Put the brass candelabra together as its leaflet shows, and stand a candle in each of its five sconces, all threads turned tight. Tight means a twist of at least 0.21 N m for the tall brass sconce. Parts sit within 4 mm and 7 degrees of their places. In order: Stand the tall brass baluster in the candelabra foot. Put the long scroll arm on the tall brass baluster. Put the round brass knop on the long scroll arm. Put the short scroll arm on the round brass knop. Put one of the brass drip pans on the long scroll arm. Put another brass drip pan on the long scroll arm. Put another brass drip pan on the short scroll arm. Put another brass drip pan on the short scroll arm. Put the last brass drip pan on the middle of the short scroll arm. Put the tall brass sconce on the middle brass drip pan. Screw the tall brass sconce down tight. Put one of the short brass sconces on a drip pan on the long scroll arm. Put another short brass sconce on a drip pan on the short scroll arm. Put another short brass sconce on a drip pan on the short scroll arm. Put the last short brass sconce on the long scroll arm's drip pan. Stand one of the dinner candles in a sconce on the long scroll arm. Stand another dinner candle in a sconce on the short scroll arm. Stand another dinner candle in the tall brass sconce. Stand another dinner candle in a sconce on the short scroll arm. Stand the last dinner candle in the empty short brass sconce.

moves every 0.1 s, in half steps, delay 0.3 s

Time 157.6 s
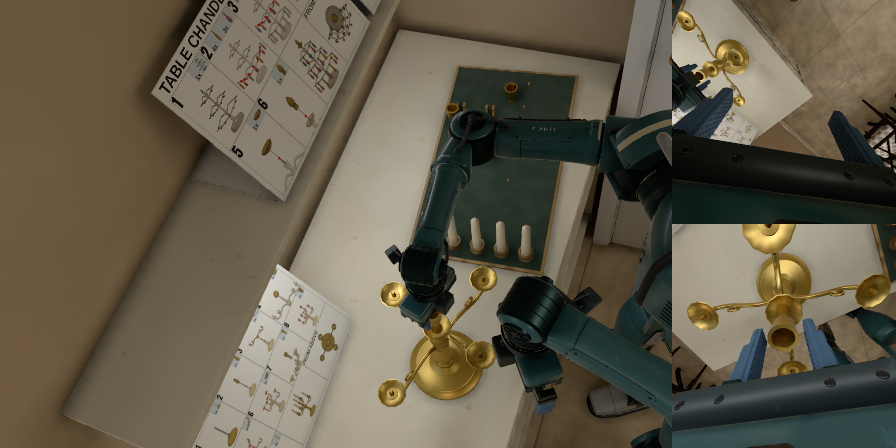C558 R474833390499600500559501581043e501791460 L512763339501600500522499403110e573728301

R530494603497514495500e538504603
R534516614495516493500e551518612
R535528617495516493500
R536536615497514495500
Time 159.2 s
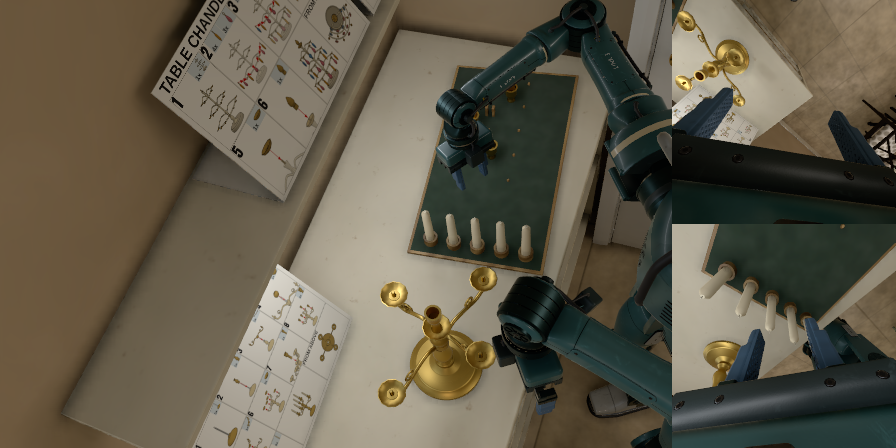C558 R499850474508599486585501553048e559792520 L512763339501600500522500403110e573728301

R531562601497514497500
R531562601497514497500
R530562597496514499500
R526558584496512499500
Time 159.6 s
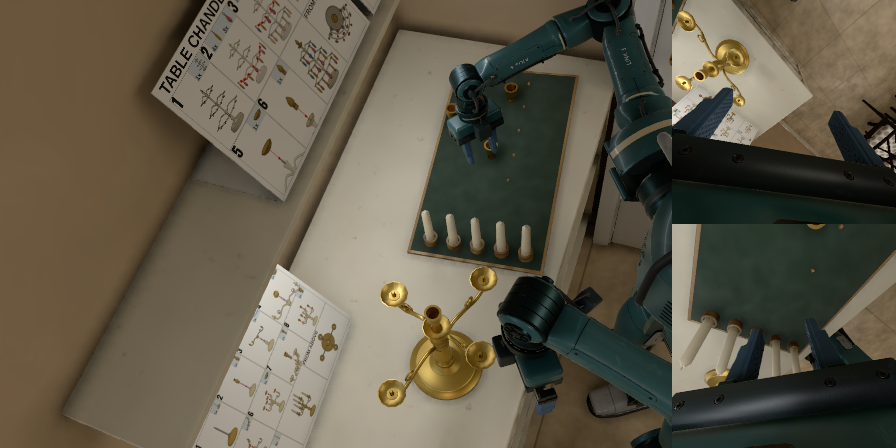C558 R505863497508598482590500543048e572791522 L512763339501600500522500403110e573728301

R522552568496508499500
R514542546498506500500
R508532526500504500500
R503516513
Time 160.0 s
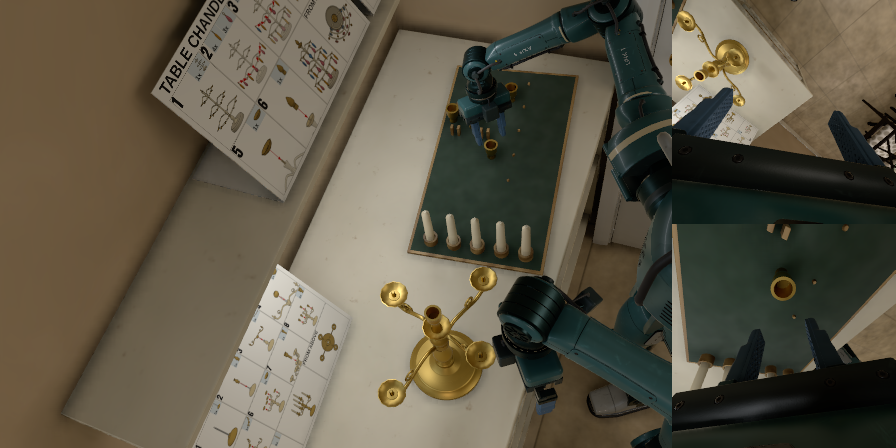C558 R512878520508597477594500533048e574790522 L512763339501600500522500403110e573728301

hold
R500500500
hold
R498504500
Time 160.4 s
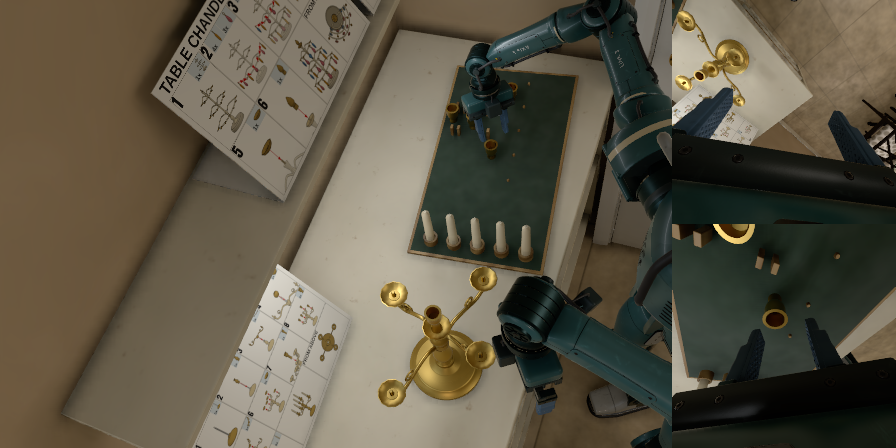C558 R514884525508597476595500531048e572791522 L512763339501600500522500403110e573728301

R493520496
R487536493500498500500
R490540492
R494538492
R499530494
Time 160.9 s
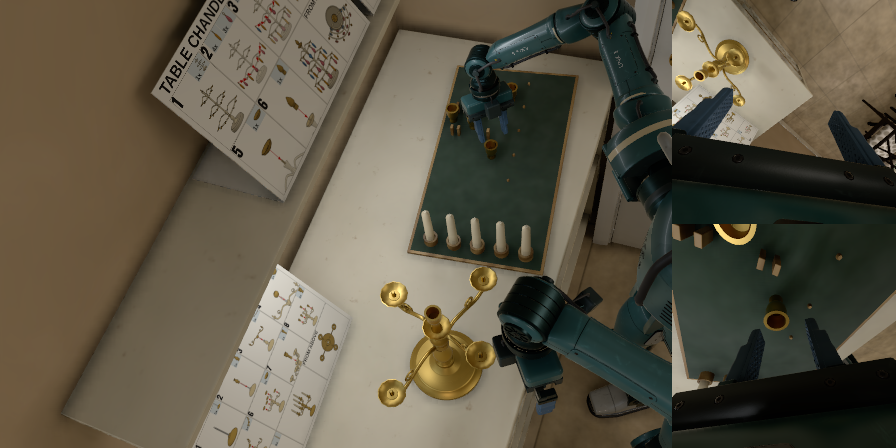C558 R513886525508597476595500531048e570791521 L512763339501600500522500403110e573728301

R501520496
R501514496
R501512496
hold
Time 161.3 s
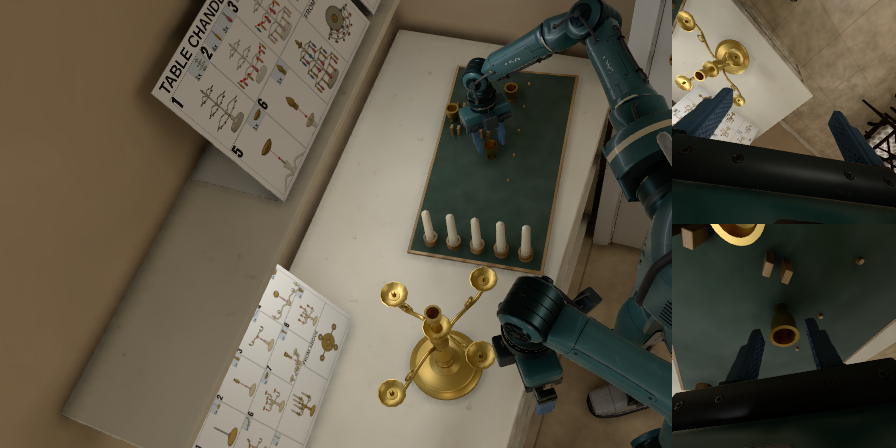C558 R512894523508597476595500532048e564793521 L512763339501600500522500403110e573728301

hold
R500500500500500500460
R498500500500500500460
R498500500500500500460
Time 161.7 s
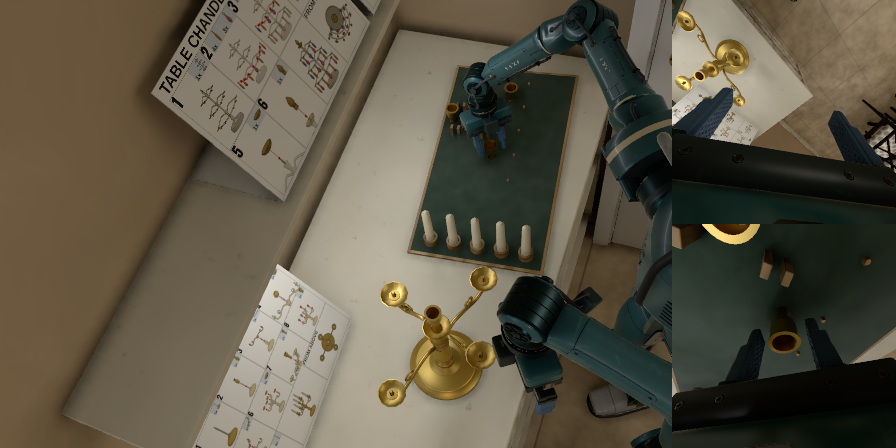C558 R512896523508597476595500532048e563794521 L512763339501600500522500403110e573728301

R500500500500500500464
hold
hold
hold
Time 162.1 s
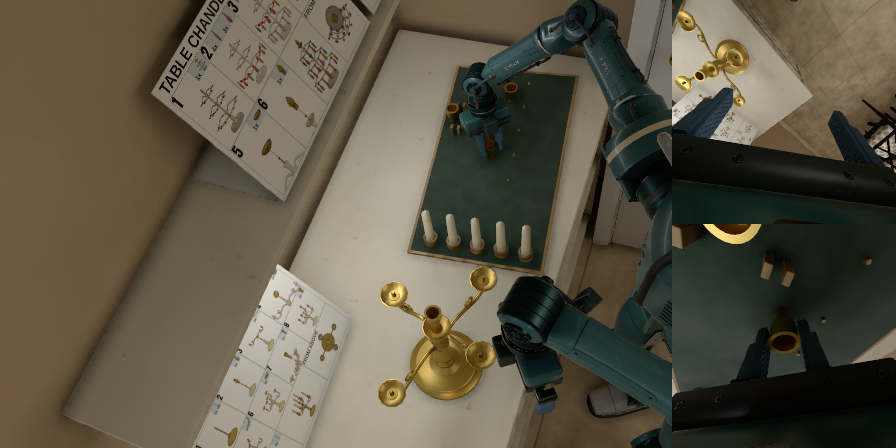C558 R512896523508597476595500532031e563794520 L512763339501600500522500403110e573728301

hold
R498476498
R494452492
R478430470e531492507
R462418449e522498503
R450418431500502500500e506502501
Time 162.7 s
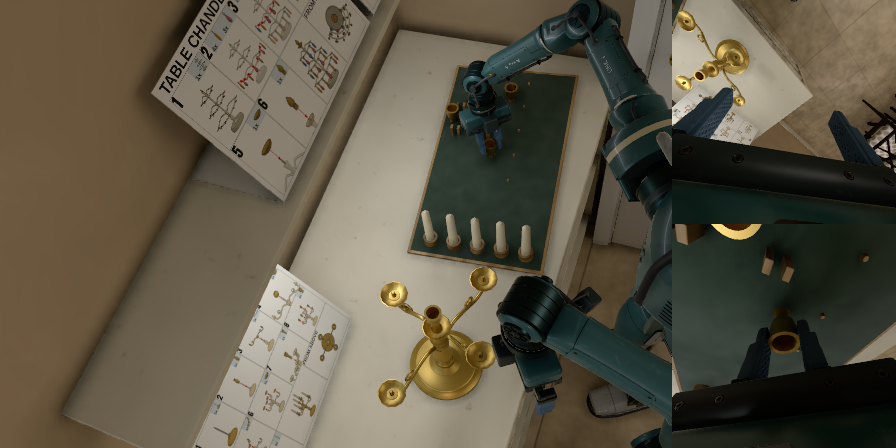C558 R512893522508597476595500532030e564793521 L511763339501600500522499403110e573728301

R446426422500504500500
R443430415498504500500
R444432414498504500500
R442436411
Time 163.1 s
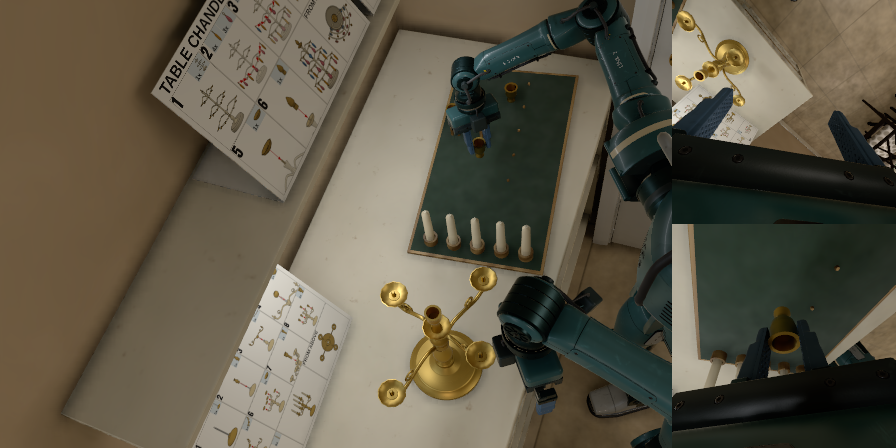C558 R503876510507597476595500531030e569792521 L512763339501600500522499403110e573728301

R445440408500504500500
R446442404
R448444404498504500500
R448446402498504500500
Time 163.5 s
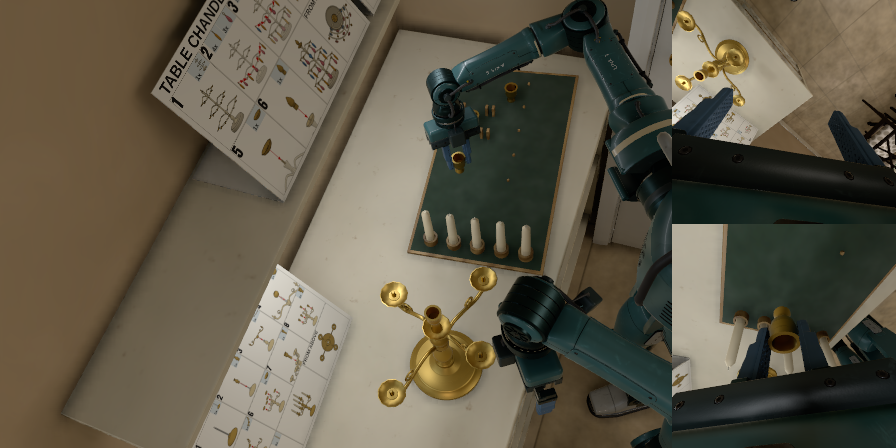C558 R491861491506597476596501528030e561793520 L512763339501600500522499403110e573728301

R451448401500504500500
R451450399500504500500
R453452397e422488456
R456456396500504500500e424482448 Le501496496
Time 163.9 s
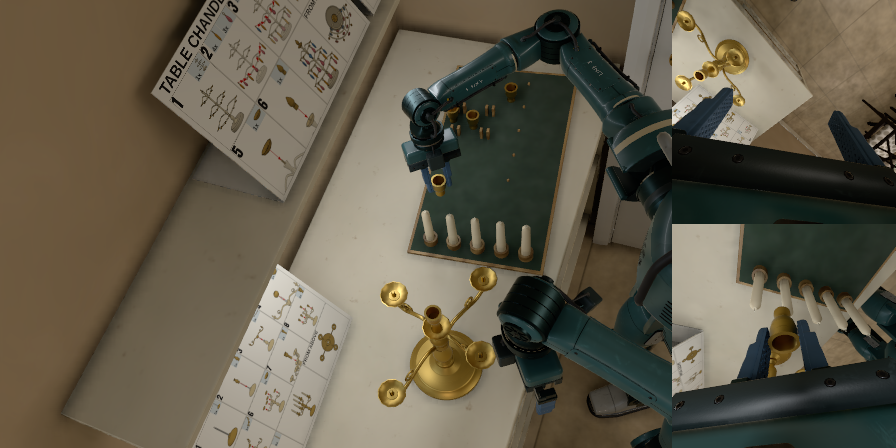C558 R481850472506597475597501525030e546794516 L512763339501600500522499403110e573728301

R456458394
R459460390500504502500
R461460389498504502500
R463464389498504502500
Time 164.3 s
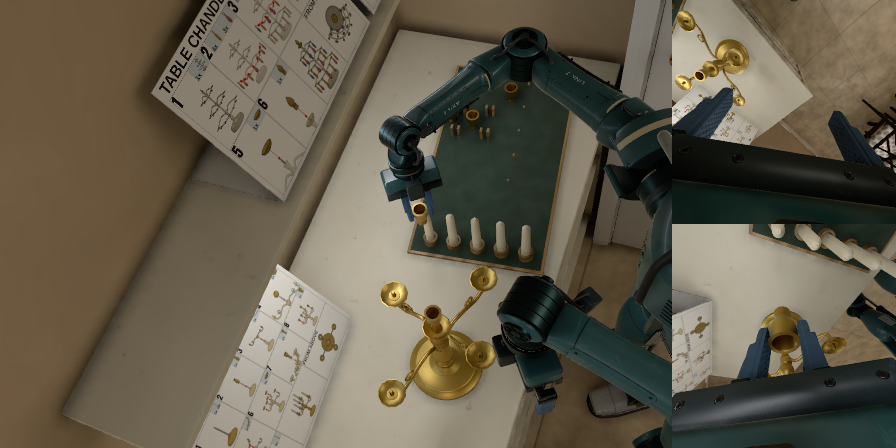C558 R471840449506597475597500523030e529791506 L512763339501600500522499403110e573727300

R466466388500504500500
R469472384500504500500e448476411
R471478383500504502500
R473482381500504502500
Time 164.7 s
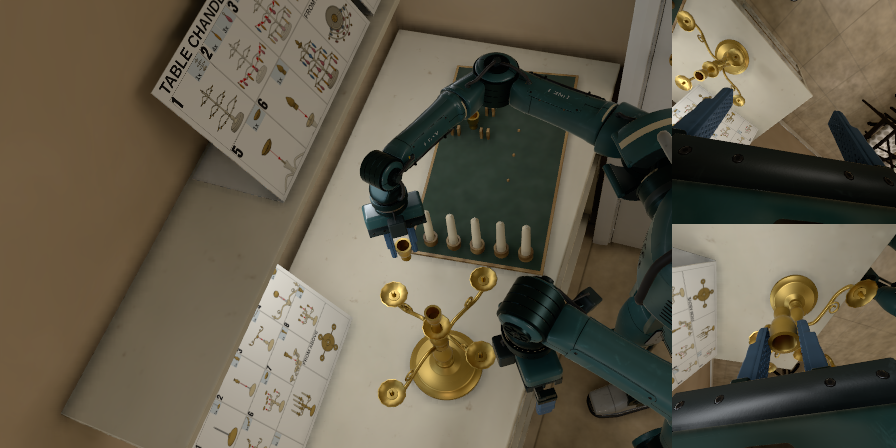C558 R462831424505597474598500520030e514789490 L512763339501600500522499403110e573728301

R473488381500504502500
R476500380500504502500
R480512381500504502500
R484532388500504500500
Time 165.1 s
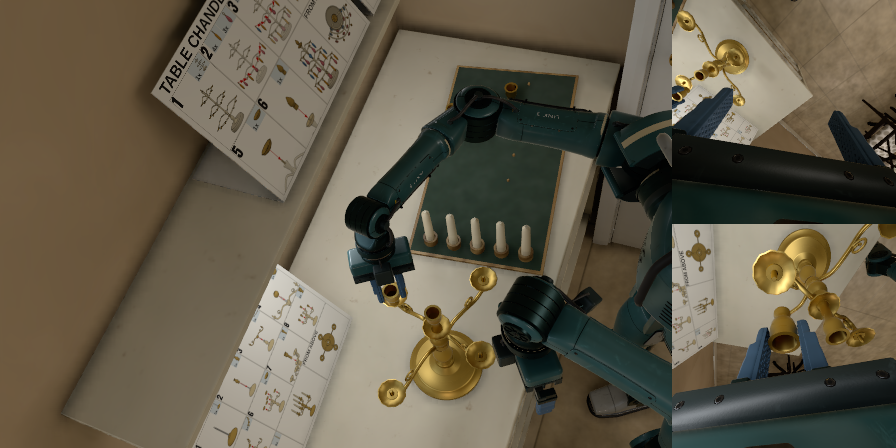C558 R455826395504597475599500516030e503784468 L512763339501600500522499403110e573729301

R488552399498504500500
R490568428
R493572457500502502500
R496560481
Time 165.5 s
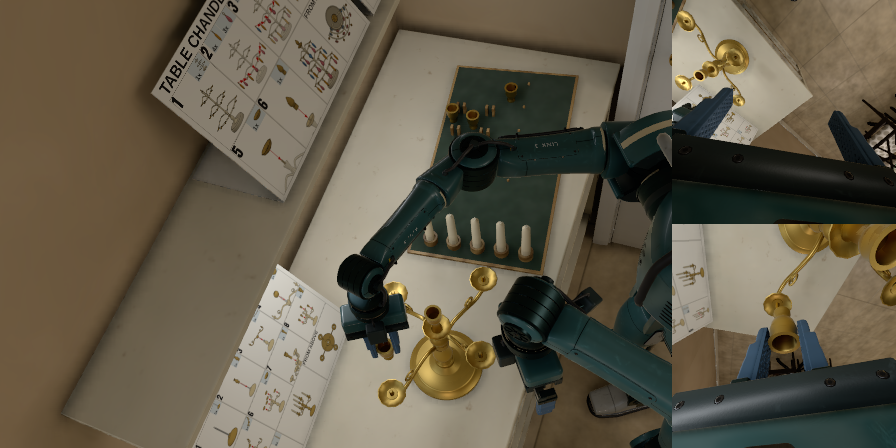C558 R452830369504597475599500514030e500784442 L512763339501600500522499403110e573729301

R499542494
R498522500
R500508502
hold
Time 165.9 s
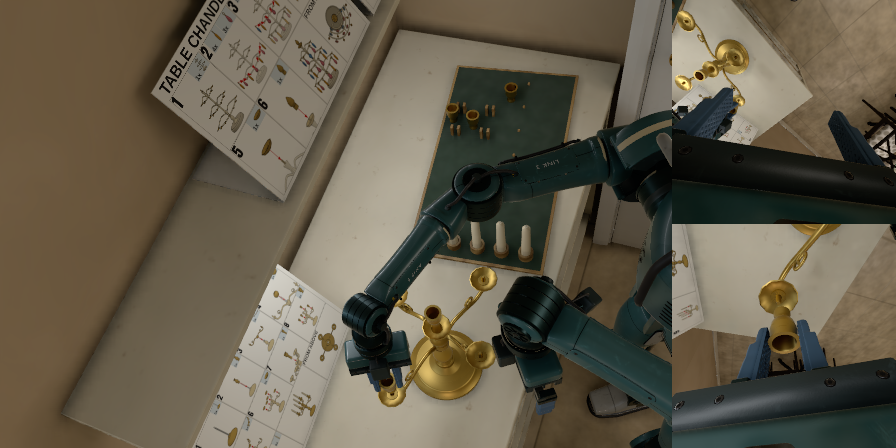C558 R451843361503597474599500512030e500791430 L512763339501600500522499403110e573729301

hold
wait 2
R498500500
R496504501
R496508501502500500500
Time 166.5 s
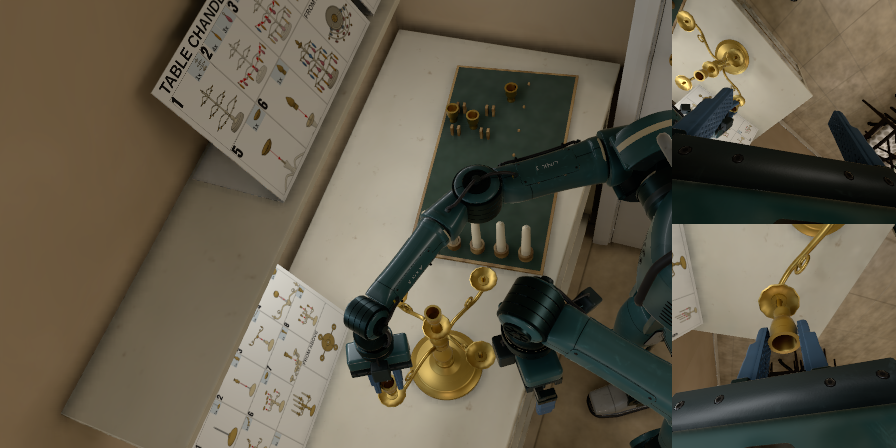C558 R451846361502597474599501512030e500793430 L512763339501600500522500403110e573729301

R498510502
R500510500
R500510500
R500508500
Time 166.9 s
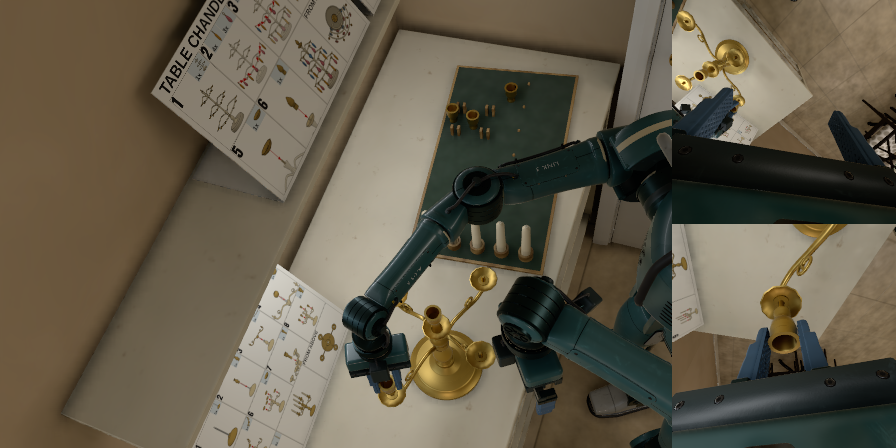C558 R450847361502597475599501512030e500793429 L512763339501600500522500403110e573729301

R500508500
R500510500
R500510500
R500508500
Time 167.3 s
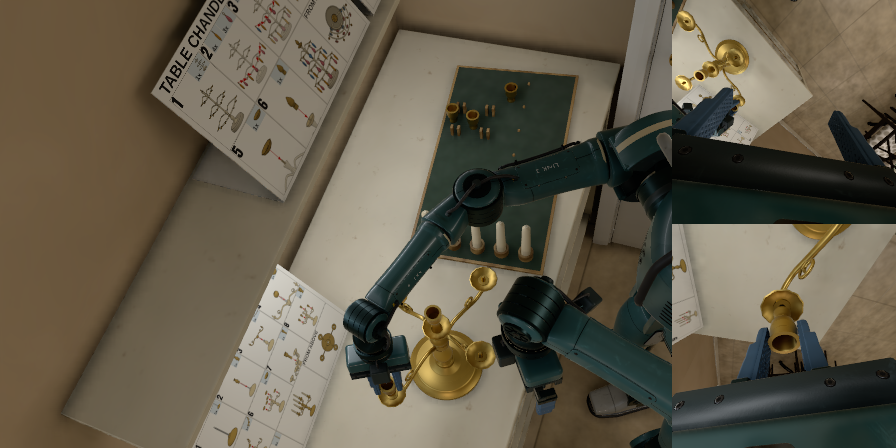C558 R450849361502597475599501512030e501794429 L512763339501600500522500403110e573729301

R500510500
R500508500
hold
hold
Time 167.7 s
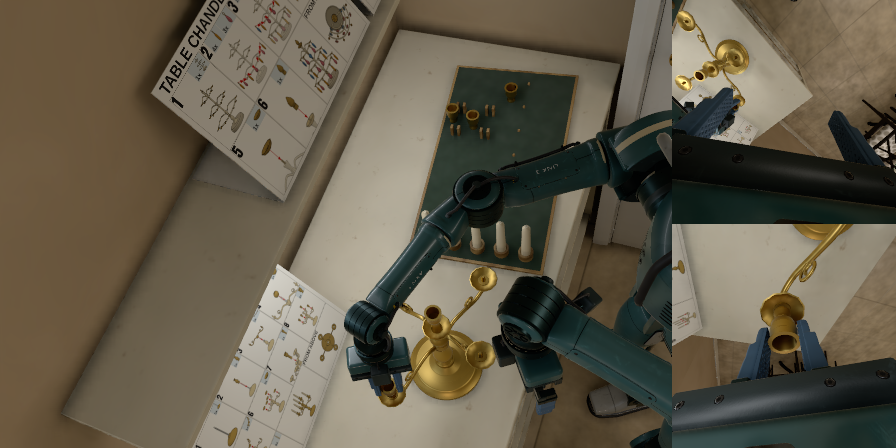C558 R450851361502597475599501512030e501795429 L512763339501600500522500403110e573729301

R500500500500500500512
hold
hold
hold
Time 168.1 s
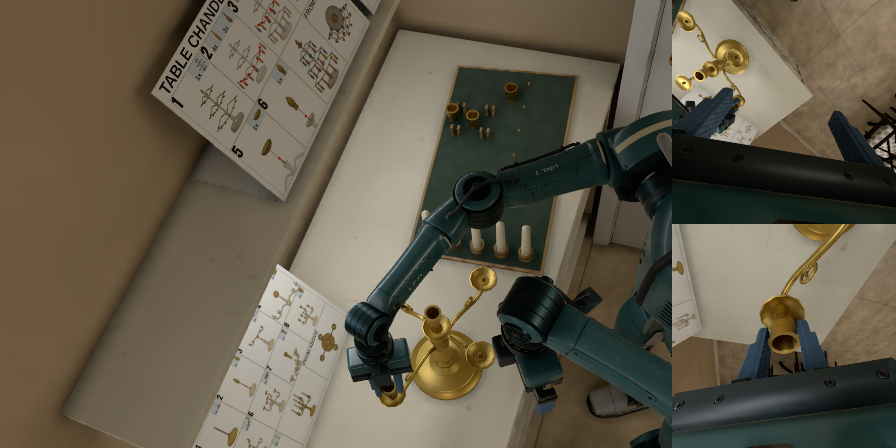C558 R450852361502597475599501512030e501796429 L512763339501600500522500403110e573729301

R500496500
R499476506
R499450512
R506420520500498500500
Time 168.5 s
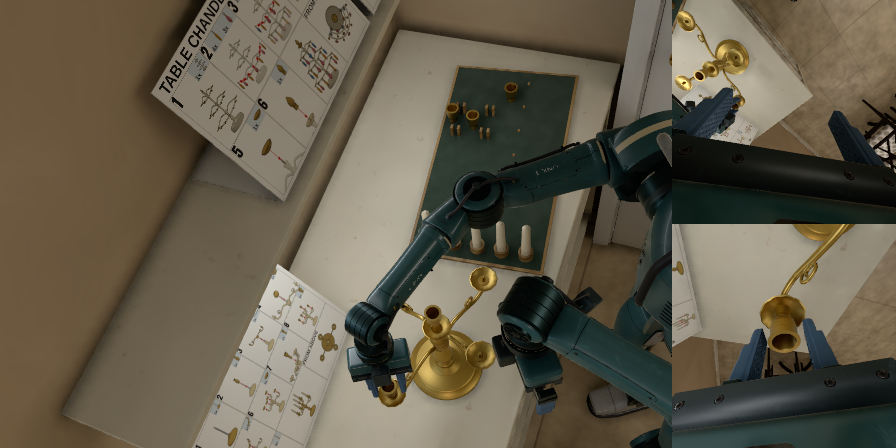C558 R450852361502597475599501512042e501796429 L512763339501600500522500403110e573729301

R516402530500496500505
R529406554500490498500
R542422579500486498500
R550446597500484500500
